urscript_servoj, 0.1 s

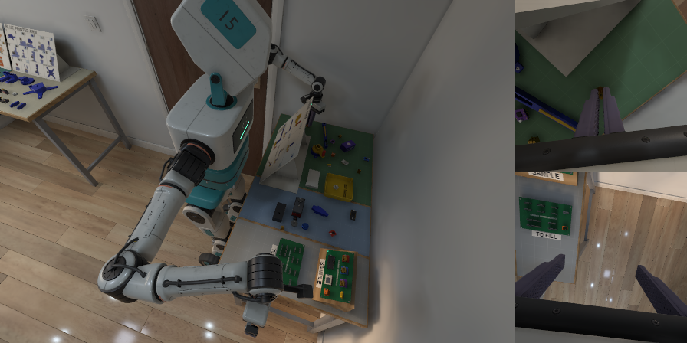R joints 145 87 -127 104 97 -107 17, 358 -483 263, 0 0 -100, 0 -100 0, 128. L joints 86 89 -106 94 88 -69 -120, 357 544 37, 0 0 -100, -82 57 0, 8. Torso joints 387. Base. Camera 368 -598 971, -16 59 -79, 95 30 3
servoj([2.5347, 1.5121, -2.2126, 1.8146, 1.6996, -1.8702, 0.3046]) # right
rq_move(0) # right
servoj([1.4984, 1.5540, -1.8586, 1.6443, 1.5415, -1.2073, -2.0873]) # left
rq_move(238) # left
set_torso([0.387])
set_base([0.000, 0.000, 0.0000])

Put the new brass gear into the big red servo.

servoj([2.5325, 1.5079, -2.2143, 1.8117, 1.7011, -1.8669, 0.3046]) # right
servoj([1.5502, 1.5240, -1.7802, 1.6132, 1.5609, -1.3390, -2.0923]) # left
rq_move(254) # left
set_base([0.000, 0.000, 0.0003])
